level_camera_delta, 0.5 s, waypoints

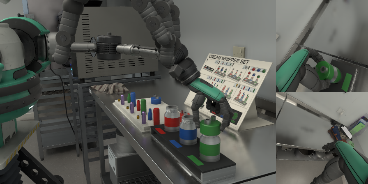R -29 28 287, -1 100 0, 99 1 -13, 96, tips 15 -12 123, 21 106 124, 4 106 125, -13 107 122, -28 104 102. L 197 283 708, 0 100 0, -96 0 29, 50, tips 15 -15 124, 23 -79 125, 7 -80 125, -10 -43 56, -22 -42 51. Base. Camera 426, -1 25 97, 100 3 0

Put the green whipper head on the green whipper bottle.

R502500500 L500506502500604501485t502471493i498517497m500515497r500501500l501500500 B500500500
